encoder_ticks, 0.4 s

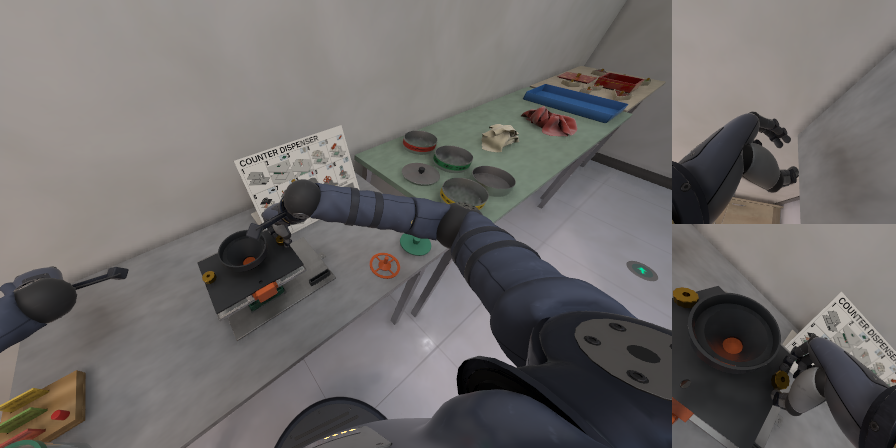R joints 62 29 -69 105 41 -74 45, 552 -32 177, 1 0 -100, 91 42 1, 19, tips 14 22 124, 17 68 125, 7 45 69, -10 41 61, -21 41 56. L joints 69 66 -92 101 14 -74 77, 577 483 152, 12 48 -87, -87 -38 -33, 38, tips 15 -20 124, 24 -73 126, 6 -73 125, -10 -40 66, -21 -39 60. Torso joints 691. Base. Head -21 47. Camera 125 -28 662, 64 -24 -73, -35 -94 0
2751,2378,1259,3242,2517,1202,2564,19,14,22,124,17,68,125,7,45,69,-10,41,61,-21,41,56,2834,2802,1005,3193,2207,1208,2926,38,15,-20,124,24,-73,126,6,-73,125,-10,-40,66,-21,-39,60,691,0,0,2048,1812,2581

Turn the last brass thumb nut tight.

2751,2378,1259,3242,2517,1201,2565,1,3,37,124,29,54,124,7,45,69,-10,41,61,-21,41,56,2834,2802,1005,3193,2207,1208,2926,38,16,-20,124,24,-73,126,7,-73,125,-10,-40,65,-21,-39,60,691,0,0,2048,1812,2581
